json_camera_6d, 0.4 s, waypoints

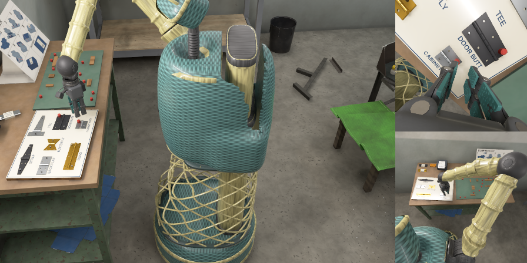R -526 -94 1806, 0 74 67, -60 -53 60, 24. Base. Camera 1208, 0 -74 -67
{"arm": {"position": [-0.526, -0.094, 1.806], "rotation": [-0.800, 0.405, -0.443, -0.600, -0.533, 0.596], "gripper": 0.024}, "base": [0.000, 0.000, 0.000]}

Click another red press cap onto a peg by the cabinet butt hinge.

{"arm": {"position": [-0.508, -0.194, 1.924], "rotation": [-0.800, 0.406, -0.442, -0.600, -0.534, 0.596], "gripper": 0.024}, "base": [0.000, 0.000, 0.000]}
